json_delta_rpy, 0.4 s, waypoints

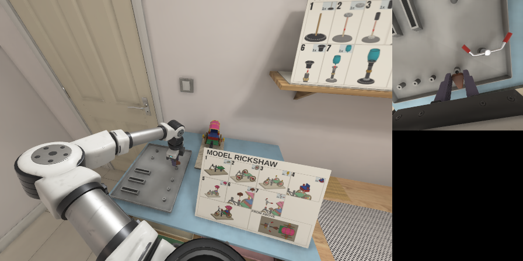R 683 193 65, 1 10 -99, 99 -10 0, 26. Base. Head 9 38. Camera 255 13 627, 78 12 -62, 16 -99 0

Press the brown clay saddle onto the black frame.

{"arm": {"position": {"x": 32.7, "y": -50.3, "z": 47.0}, "rotation": {"roll": 0.1, "pitch": 0.1, "yaw": -26.9}, "grip": 0.00}, "base": {"forward": -0.1, "left": -0.1, "turn_left": 0.0}}
